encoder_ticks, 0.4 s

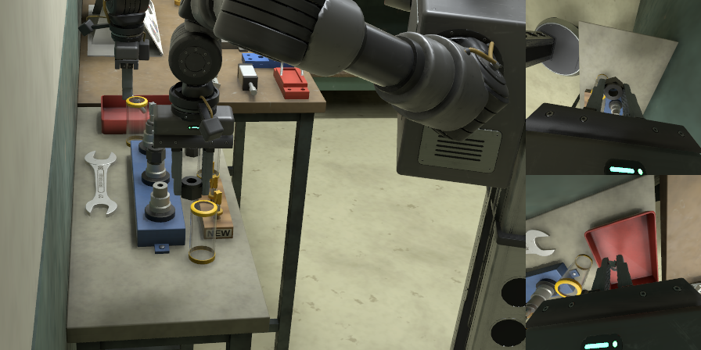R joints 98 5 -123 40 -75 30 111, 686 -215 80, 0 0 -100, 26 -96 0, 13. L joints 127 44 -121 126 -71 19 94, 432 304 177, 0 0 -100, 96 27 0, 29. Torso joints 730. Base. Camera 211 1352 786, 10 -87 -48, -99 -15 7
3166,2108,645,2501,1200,2388,3310,13,3498,2545,668,3485,1237,2263,3115,29,730,0,0,2048

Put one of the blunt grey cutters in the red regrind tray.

3138,2108,652,2496,1217,2367,3319,26,3498,2547,668,3486,1237,2263,3115,0,730,0,0,2048
